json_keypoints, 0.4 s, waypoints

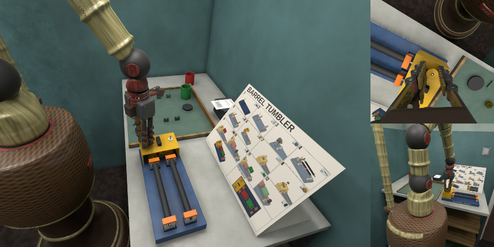R 430 -60 116, 0 0 -100, -60 80 0, 25. Base. Camera 461 -590 604, 17 77 -62, 98 -18 4
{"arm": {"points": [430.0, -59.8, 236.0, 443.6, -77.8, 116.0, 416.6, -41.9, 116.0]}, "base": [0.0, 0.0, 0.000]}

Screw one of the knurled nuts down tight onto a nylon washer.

{"arm": {"points": [429.5, -58.1, 235.6, 432.6, -67.8, 115.6, 426.1, -48.9, 115.5]}}
